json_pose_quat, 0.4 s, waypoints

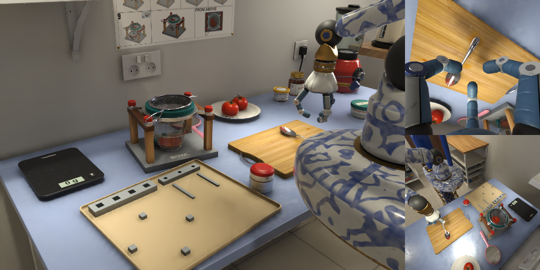R 390 -249 110, 0 0 -100, 6 100 0, 36, tips 0 -26 133, 22 13 133, -23 13 132. Base. Camera -169 693 526, 69 -60 -42, -65 -76 1
{"arm": {"position": [0.390, -0.249, 0.110], "rotation": [0.001, 0.031, 1.000, 0.000], "gripper": 0.036, "thumb": [0.000, -0.026, 0.133], "index": [0.022, 0.013, 0.133], "middle": [-0.023, 0.013, 0.132]}, "base": [0.000, 0.000, 0.000]}

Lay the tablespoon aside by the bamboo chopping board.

{"done": true}
